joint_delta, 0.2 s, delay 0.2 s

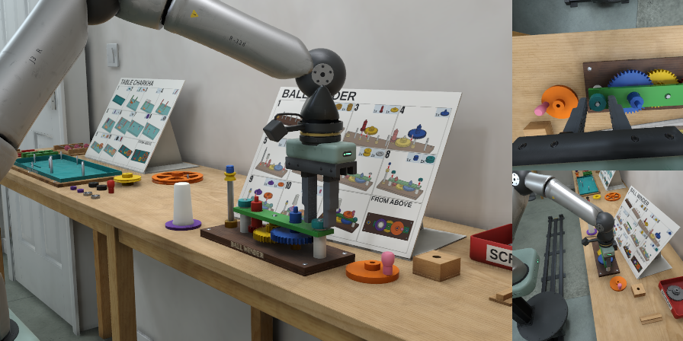R joints -24 38 -52 94 32 64 140, 565 -115 79, 0 0 -100, -5 100 0, 32. Torso joints 391. Base. Camera -97 -842 328, 59 79 -17, 80 -60 -1

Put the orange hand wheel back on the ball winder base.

R564478553451451527277506
